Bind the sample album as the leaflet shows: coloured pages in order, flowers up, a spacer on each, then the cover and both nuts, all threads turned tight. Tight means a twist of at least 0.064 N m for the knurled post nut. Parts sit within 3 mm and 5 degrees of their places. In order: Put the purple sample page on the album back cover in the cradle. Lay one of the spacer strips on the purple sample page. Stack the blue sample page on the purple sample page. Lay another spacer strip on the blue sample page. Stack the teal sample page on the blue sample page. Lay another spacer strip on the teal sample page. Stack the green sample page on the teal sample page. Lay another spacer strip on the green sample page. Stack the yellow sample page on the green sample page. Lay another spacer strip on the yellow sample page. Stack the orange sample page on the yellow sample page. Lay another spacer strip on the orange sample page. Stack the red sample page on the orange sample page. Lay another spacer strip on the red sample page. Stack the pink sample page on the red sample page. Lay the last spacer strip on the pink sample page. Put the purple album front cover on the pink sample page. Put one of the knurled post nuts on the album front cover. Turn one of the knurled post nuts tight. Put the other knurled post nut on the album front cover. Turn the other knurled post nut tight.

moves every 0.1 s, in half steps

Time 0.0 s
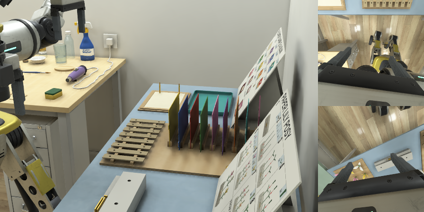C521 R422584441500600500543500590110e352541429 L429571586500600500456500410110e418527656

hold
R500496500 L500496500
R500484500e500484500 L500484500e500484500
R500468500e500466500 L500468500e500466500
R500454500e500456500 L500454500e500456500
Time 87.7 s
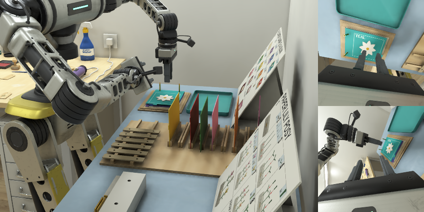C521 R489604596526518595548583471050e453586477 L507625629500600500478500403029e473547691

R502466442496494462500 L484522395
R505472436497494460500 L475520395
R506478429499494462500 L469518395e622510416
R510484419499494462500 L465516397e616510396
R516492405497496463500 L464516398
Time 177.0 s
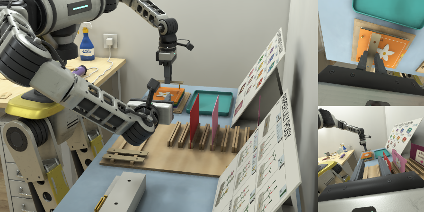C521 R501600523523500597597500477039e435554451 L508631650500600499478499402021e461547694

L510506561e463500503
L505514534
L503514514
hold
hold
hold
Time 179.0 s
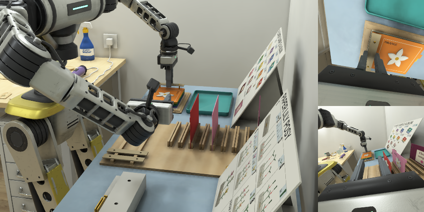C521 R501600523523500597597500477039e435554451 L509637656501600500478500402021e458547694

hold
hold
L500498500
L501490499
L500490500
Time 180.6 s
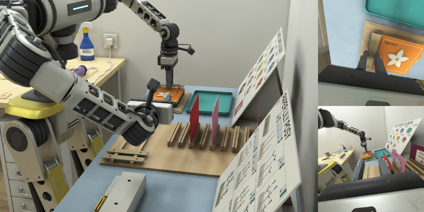C521 R501600523523500597597500477039e435554451 L509638656500600500478500402021e460547694

L500510500e513496499
L500510500e514490500
hold
hold
hold
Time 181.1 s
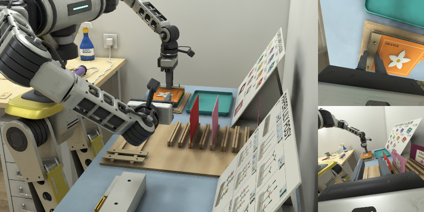C521 R501600523523500597597500477039e435554451 L509640656500600500478500402021e462546694

R500500500500500500489 L500500500500500500510
L500500500500500500507
hold
hold
L500494500
L500486500
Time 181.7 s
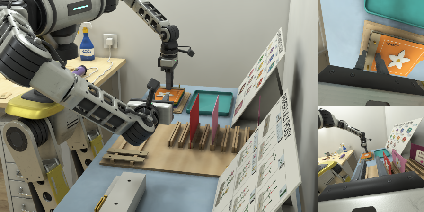C521 R501600523523500597597500477028e435554451 L509640656500600500478500402028e461546694

L500468497500498500500
L501450493500496500500
L503444475500488500500
L507456451501474501500
L513466434500466500500
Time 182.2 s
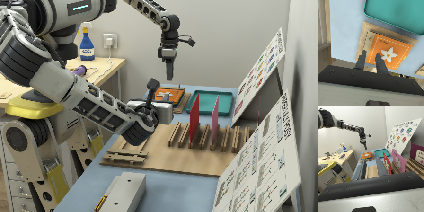C521 R501600523523500597597500477028e435554451 L510628650500600500488500401028e460545694

L516470428500462500500
L513472428500462500500
L512472427500462500500
L512472427500460500500
L513472425500460500500
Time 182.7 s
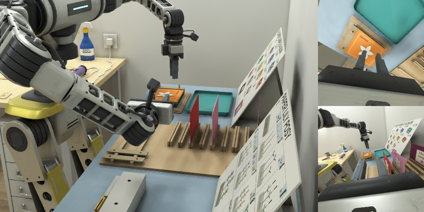C521 R501600523523500597597500477028e435554451 L513620631500600500523500403028e477547690

L513474419499462499500
L515478415499462499500
L513482411499462501500
L515484407499460501500e596490433
L516488400500460500500e594486421
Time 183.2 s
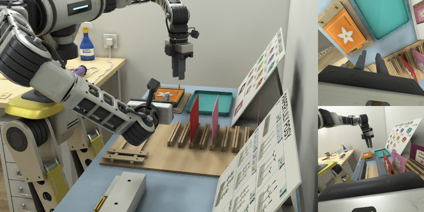C521 R501600523523500597597500477028e435554451 L517615608500600500555500417028e500546677

L516492394499462499500e587490411
L515494393499462499500e578492400
L516494391499460499500
L516494391500460500500
L515494390499462501500
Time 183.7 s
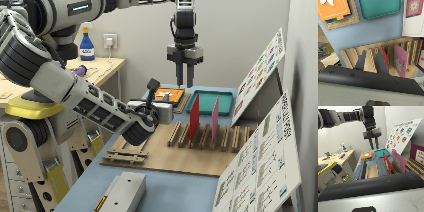C521 R501600523523500597597500477028e435555451 L521613579500600501581500442028e521544650

L516494391497462500500
L515494393499462499500
L515496401499466499500
L512496415499472499500
L509496438499478499500e503494438
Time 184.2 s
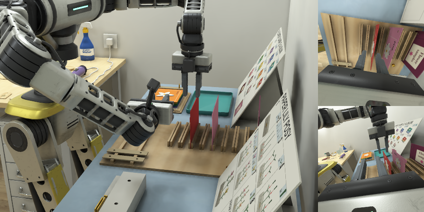C521 R501600523523500597597500477028e435555451 L524611552500600500596500470028e527545623

L506498460499486499500
L504498479500492500500
hold
L501500499
hold
hold
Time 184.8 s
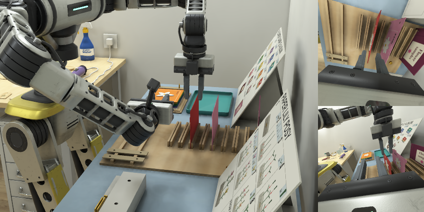C521 R501600523523500597597500477028e435555451 L525611547500600500597500478028e527544617

hold
L500510500
L500522500
L499536501
L500544500
L501540501
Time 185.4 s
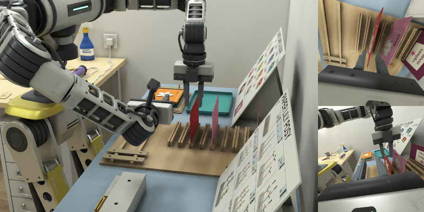C521 R501600523523500597597500477028e435555451 L525618547500600501597500477028e527548617

L500528500
L500514500
hold
L500500500
hold
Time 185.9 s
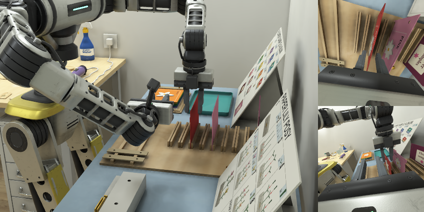C521 R501600523523500597597500477028e435555451 L525622547500600500597500477028e527550617

L500500500500500500472
hold
hold
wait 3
L499498501
L499490501
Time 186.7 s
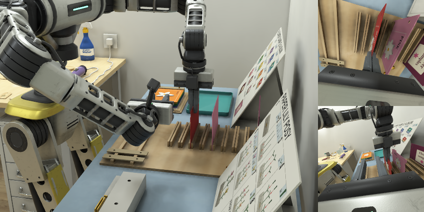C521 R501600523523500597597500477028e435555451 L525622547500600500597500477000e527550617

L500478500
L499460499
L500442500
L500420500
L500404500
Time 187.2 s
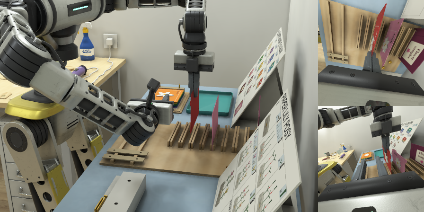C521 R501600523523500597597500477028e435555451 L525606547500600500597500477000e527544618

L500398500
R501500501 L497402506
R503500511 L483426534
R506500523 L470456566
R510500547 L461480586e490484586
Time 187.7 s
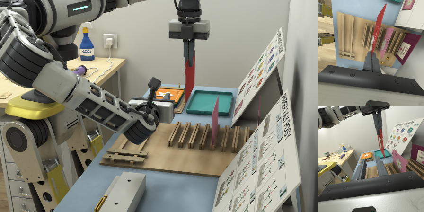C521 R502600526523500597597500477028e436555451 L521587556500600500597500477000e526534626

R515500567 L459492589
R519500588e541516524 L463500579
R524500601e548522531 L470500563
R525500608501500499500e552526538 L479500544
R522500605e554524543 L487500527
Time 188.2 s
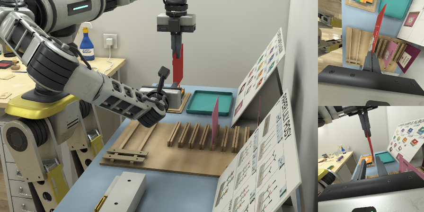C521 R508600551522499598598500478028e447560458 L513586573500600500597500477000e522533644

R519502591 L494502511
R517500574
R514500551 L500500500
R508500531
R504500513
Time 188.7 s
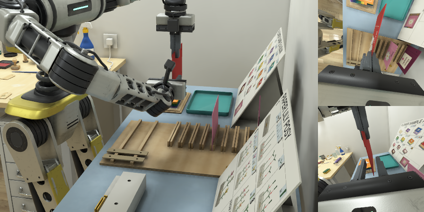C521 R511600567522499597597500478028e456565466 L513586574500600500597500477000e521533645

R501500504
hold
hold
R499500499500500500472
hold
hold
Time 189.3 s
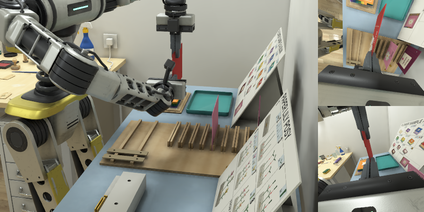C521 R511600567522499597597500478001e456565467 L513586574500600500597500477000e521533645

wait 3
L500500500500500500540
L500500500500500500540
L500500500500500500540
L500500500500500500540
L500500500500500500540
L500500500500500500540
L500500500500500500540
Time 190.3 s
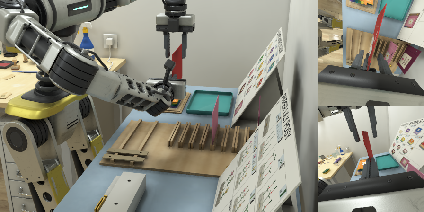C521 R511600567522500597597500478000e456565467 L513586574500600500597500477040e521533645

L500500500500500500530
hold
hold
R499500504500500503500 L500494503
R496500510500500506500 L500486506
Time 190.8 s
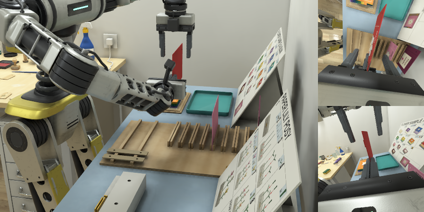C521 R511600567522500597597501478000e456565467 L513586574500600500597500477070e521533646

R489500523501500510500 L503476514500502500500
R483502537503502517500 L504464527500508500500
R474502551503502525500 L503472545500518500500
R467500563503502531500 L503494559500528500500
R464500572505504534500e511526526 L503512568500534500500
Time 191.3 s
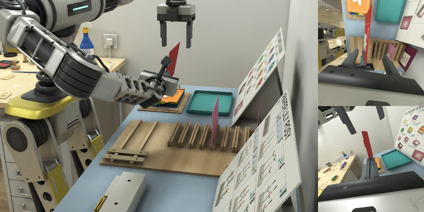C521 R505600580524502597595522476000e457568469 L514581585500600500593500462070e517533655

R464500575505504537500e508534528 L502516571500538500500
R464502575505502537500e506542531 L502518571501538501500
R466504571505502537500e501550535 L502518571501538501500
R471508565505504537500e497554537 L502518571500538500500
R477510559505504537500 L502518571500538500500
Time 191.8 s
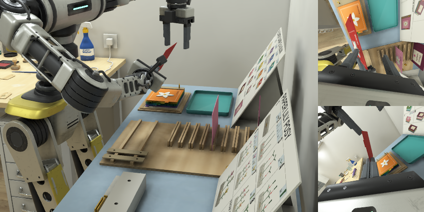C521 R496602599525506597581554476000e459580478 L514585604500600499574499433070e504539673

R483514554505504537500 L501518572500538500500
R491518548505504537500 L502518571501538501500
R494520542505502537500 L502518571503538500500
R498522538505502537500 L502518571501538499500
R501528535504504535500 L500522571500538500500
